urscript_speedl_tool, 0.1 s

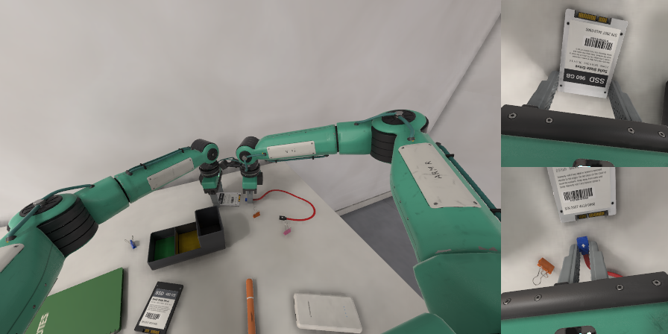R -1 507 513, 1 100 0, 0 0 100, 14. L -124 517 527, 12 99 0, -3 0 -100, 69. Base. Head -17 35. Camera 531, 0 58 82, 100 0 0

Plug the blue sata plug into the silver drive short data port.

speedl(in_tool([0.009, 0.005, 0.002, 0.00, 0.00, 0.00]), a=5) # right
rq_move(255) # right
speedl(in_tool([0.000, 0.000, 0.000, 0.00, 0.00, 0.00]), a=5) # left
rq_move(118) # left
set_base([0.000, 0.000, 0.00])
set_head([0.00, 0.00])
